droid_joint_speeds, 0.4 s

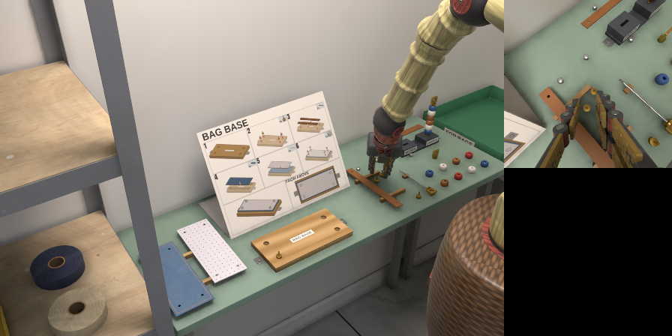R joints 28 2 73 82 -91 18 -54, 470 -331 52, 19 -45 -87, -92 -39 0, 26. Torso joints 336. Base. Camera 42 965 975, 47 -68 -57, -84 -54 -4

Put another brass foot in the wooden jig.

[0.00, 0.04, 0.10, -0.12, -0.07, 0.00, 0.07, 0.89, 0.000, 0.000, 0.000, 0.000]
